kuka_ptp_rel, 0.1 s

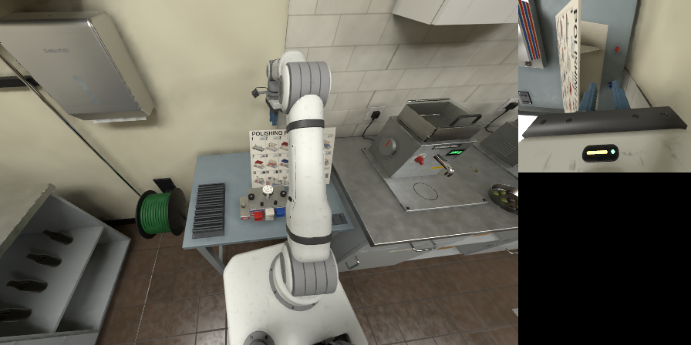R joints 9 39 71 0 70 77, 692 -106 1131, -1 0 -100, 100 5 -1, 26. Torso joints 594. Base. Camera -1 132 1620, 62 -15 -77, -23 -97 0

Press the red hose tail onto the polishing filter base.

PTP_REL {A1 -0.17, A2 2.03, A3 -0.35, A4 -0.01, A5 -1.76, A6 -3.12}
